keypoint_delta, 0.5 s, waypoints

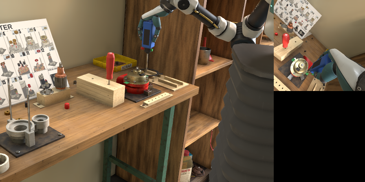R 73 333 1368, -1 100 -2, -88 0 48, 36, tips 15 24 124, 21 75 125, 3 75 125, -13 73 122, -28 72 109. Base. Camera 557, 3 38 92, 100 -7 0

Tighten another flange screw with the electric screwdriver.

R506500483480500500518500501t500533488i499482496m501490497r500493498l500500500 B500500500
